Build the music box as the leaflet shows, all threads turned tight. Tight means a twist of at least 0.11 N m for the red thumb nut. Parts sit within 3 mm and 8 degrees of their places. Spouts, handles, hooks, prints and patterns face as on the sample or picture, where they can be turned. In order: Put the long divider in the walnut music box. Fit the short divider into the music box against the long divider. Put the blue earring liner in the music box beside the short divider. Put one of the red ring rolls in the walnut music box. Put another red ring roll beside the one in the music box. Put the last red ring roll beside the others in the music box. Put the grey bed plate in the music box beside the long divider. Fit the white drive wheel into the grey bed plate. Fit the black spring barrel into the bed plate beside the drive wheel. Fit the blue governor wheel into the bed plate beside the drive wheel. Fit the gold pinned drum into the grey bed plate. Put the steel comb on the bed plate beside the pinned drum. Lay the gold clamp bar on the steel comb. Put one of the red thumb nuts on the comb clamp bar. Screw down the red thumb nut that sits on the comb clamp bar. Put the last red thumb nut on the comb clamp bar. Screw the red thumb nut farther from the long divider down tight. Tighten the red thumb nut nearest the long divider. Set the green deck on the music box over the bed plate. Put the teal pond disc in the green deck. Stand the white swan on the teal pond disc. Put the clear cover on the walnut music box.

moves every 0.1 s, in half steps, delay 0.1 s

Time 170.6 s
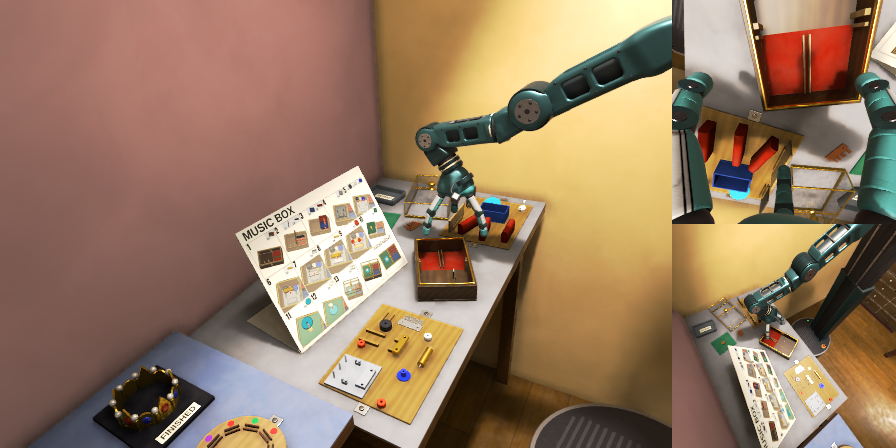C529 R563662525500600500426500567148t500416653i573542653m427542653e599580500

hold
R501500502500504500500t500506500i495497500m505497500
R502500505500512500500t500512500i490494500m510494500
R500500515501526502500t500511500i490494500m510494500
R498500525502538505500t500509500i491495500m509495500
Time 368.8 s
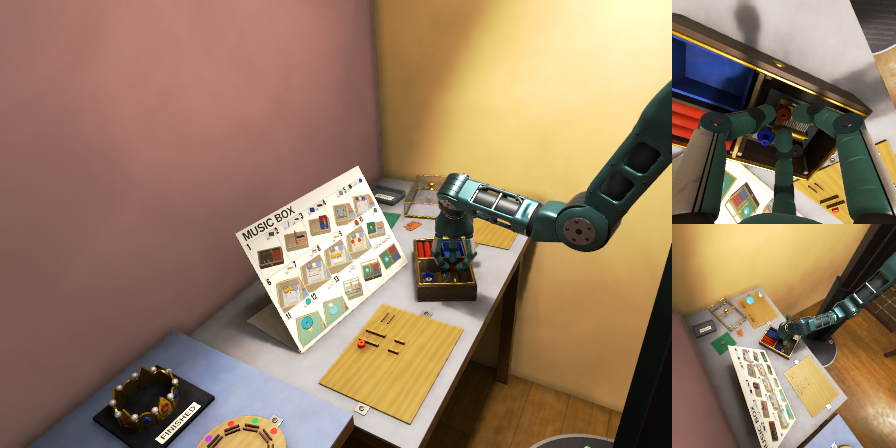C529 R556674495499600500499500400021t500481652i516509652m484509653e605616431

R500502500502444499500
R502508499500466500500
R500514500500484500500
R502518499
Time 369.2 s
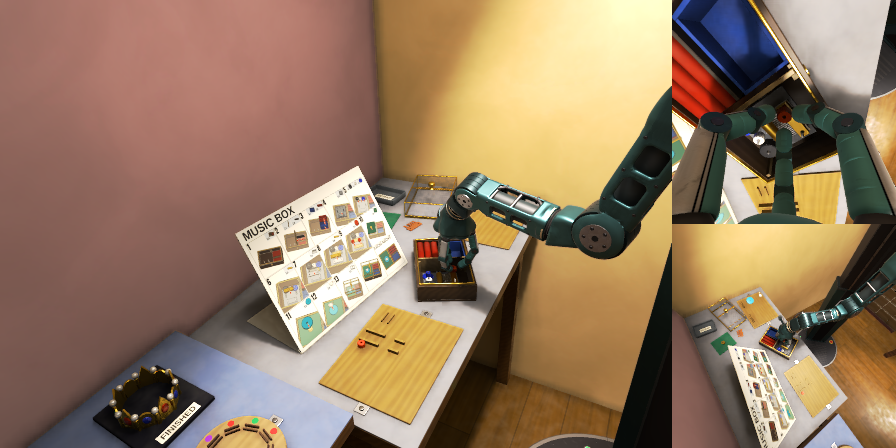C529 R556675496499600502535502406021t500481652i516509652m484509653e608617430

R499514498
R501510497
hold
Ri502501501
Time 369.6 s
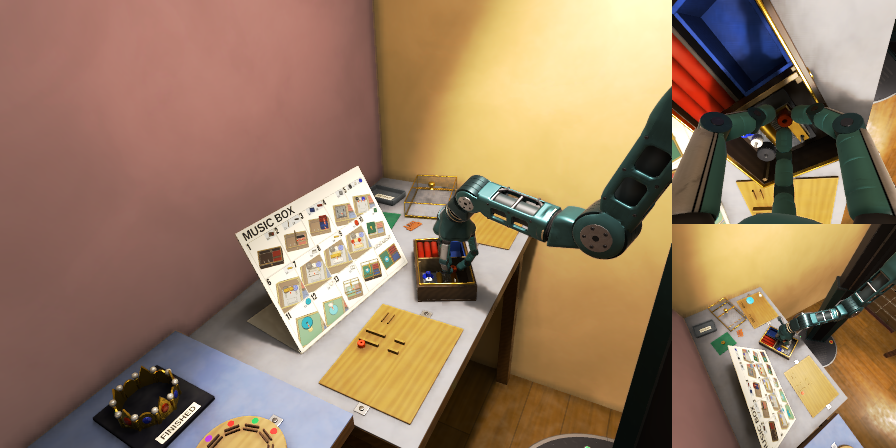C529 R556676496499600502536502407021t500481652i515509652m484509653e608617430

Rt500502500i500500501m503498500
R501510497499502503500t500505500i497499501m505497500
hold
R503508497501506502500t500505500i501501500
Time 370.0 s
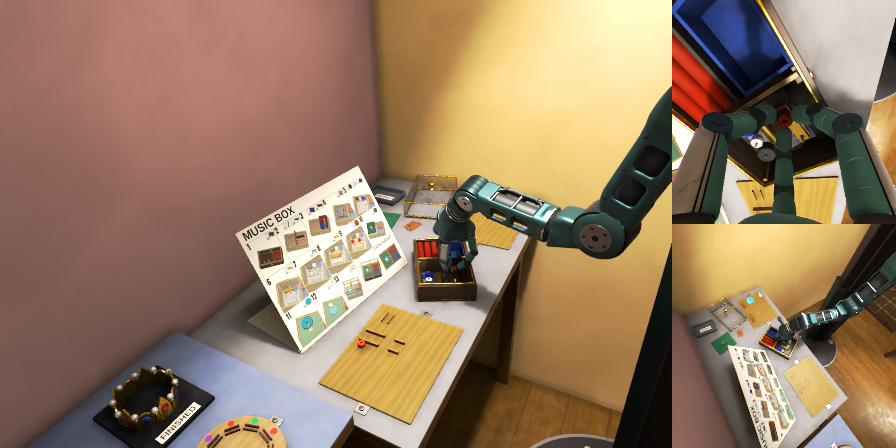C529 R556676496499600502536502407015t500484652i514508652m486508653e608617430

R501506497501510502500t500501499i497498498m505497497
R501508497499518503500t500505497i491495495m511494494
R501506497498528501500t500510494i486492492m516491490
R501506497498546501500
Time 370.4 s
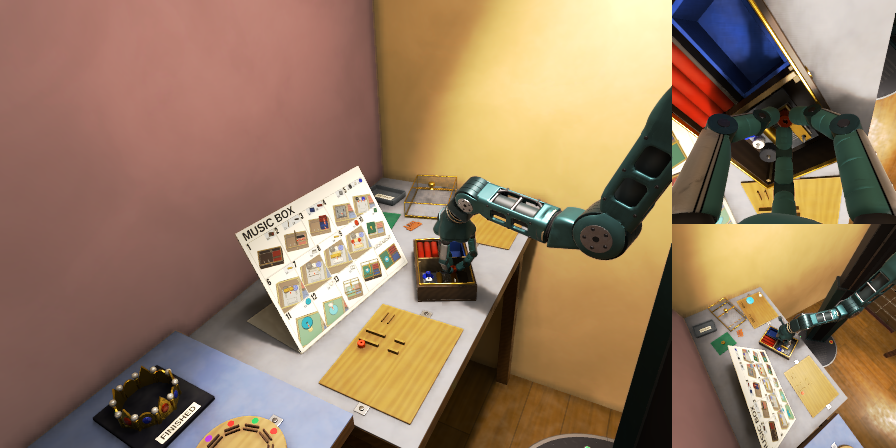C529 R556676496498600502527503404012t500486651i512507651m488507652e607617430

R501506497499564503500
R501506497499586503500
R501506497496602501500i486492492
R501504497496610501500
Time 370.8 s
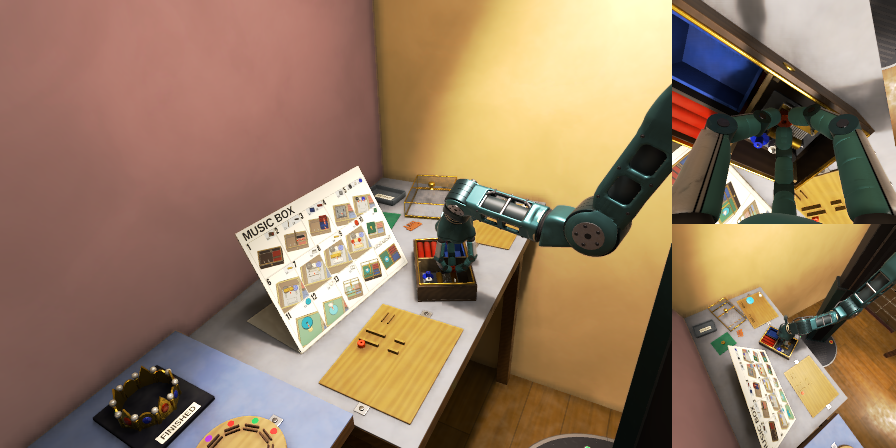C529 R556676496497600502478502402011t500487651i512507651m488507652e601614434

R501504497498612501500
R499504498498612501500
R499504498496612501500
R499504498496612501500
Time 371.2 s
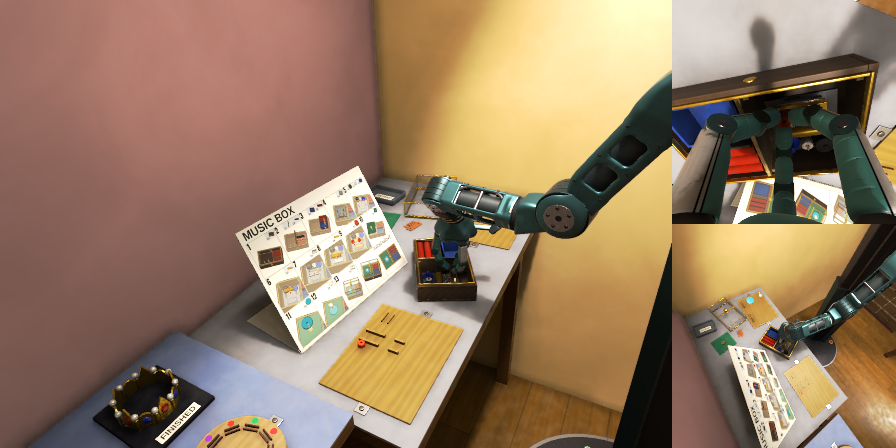C529 R556676496497600503415499447011t500487651i512507651m488507652e591607443

R499504498496612500500
R499504498496612500500
R499504498496612501500
R499502498496612501500
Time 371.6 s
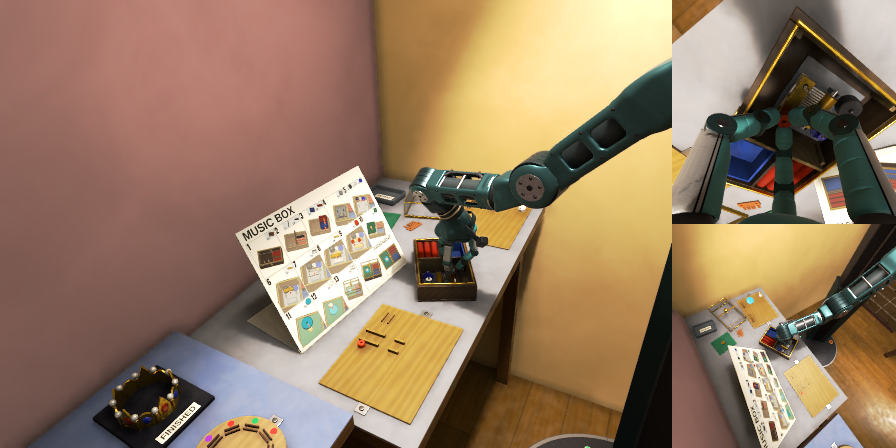C529 R556676496497600502403497523011t500486651i512507651m488507652e584596455

R499502498496612501500
R500502500496612501500
R500504500496612501500
R500504500496612501500
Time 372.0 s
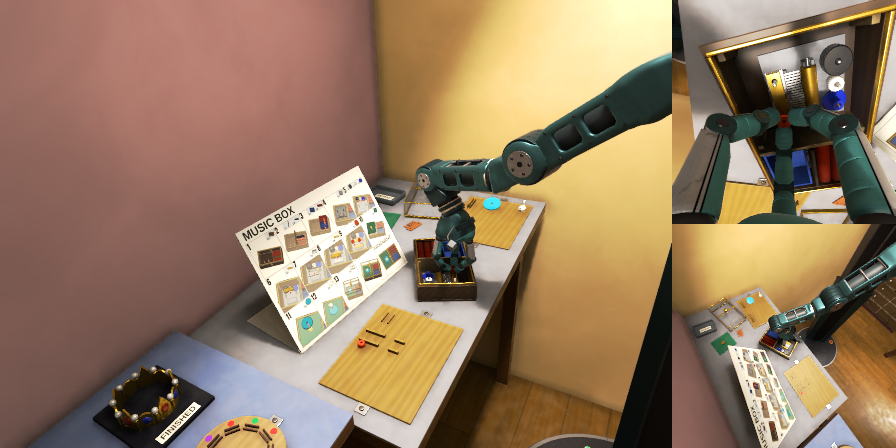C529 R556676496498600502449497586011t500486651i512507651m488507652e587593462

R500504500497612503500
R500502500497612503500
R500504500496612501500
R500504500496612501500
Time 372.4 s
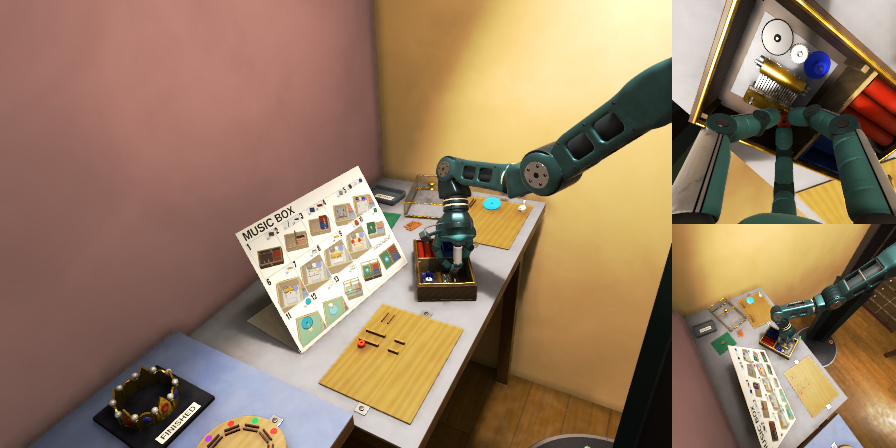C529 R557676496498600502526498597011t500487651i512507651m488507652e597602457

R500504500499612503500i488492493
R501506497499612503500
R501506497497612503500
R500504500497612503500
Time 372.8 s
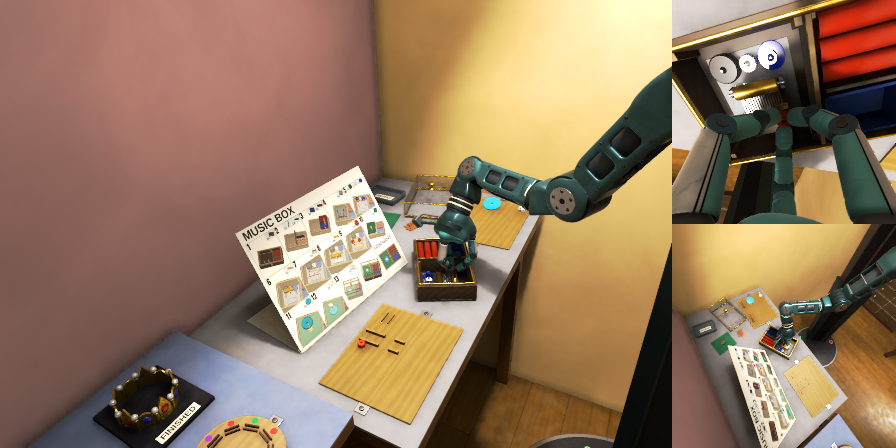C529 R556676495499600502587500549011t500487651i512507651m488507652e606612445

R500504500499612503500
R502504499499612503500
R501504497499610503500
R500504500499596503500i488492493
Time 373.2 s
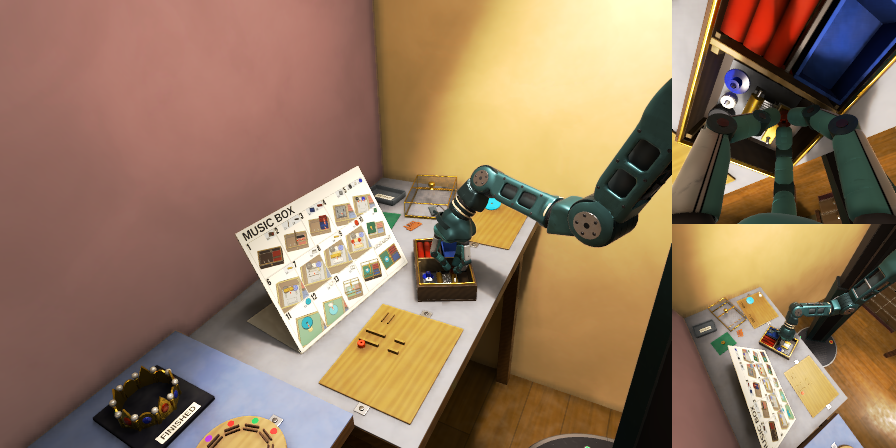C529 R556676495498600502596502472010t500486651i512507651m488507652e611616433

R500504500499574503500i488492493
R500504500501544502500i488492493m514491491
Ri488492493m514491491
R499504498i488491492m514491491
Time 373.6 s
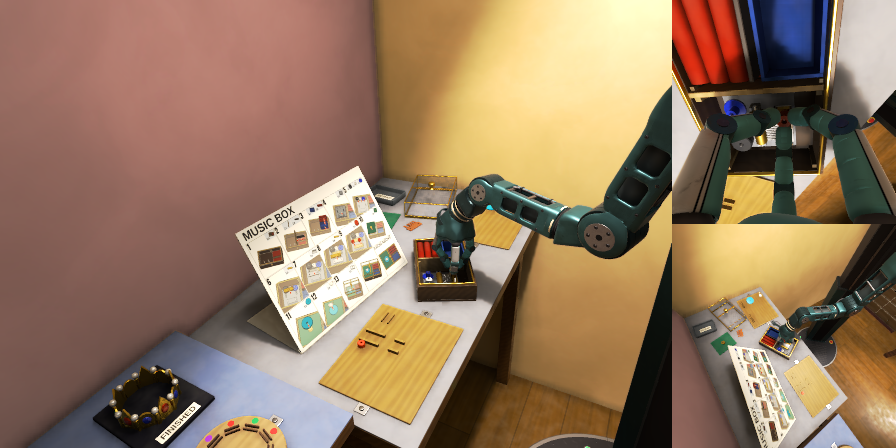C529 R556676495497600503575504434010t500487651i512507651m488507652e611617430

Ri488491492m514491491
Rt500507497i491493495m511493494
R500500500t500502499i497498498m504498498
R500496500497498499500t500499500i500500501m499500500
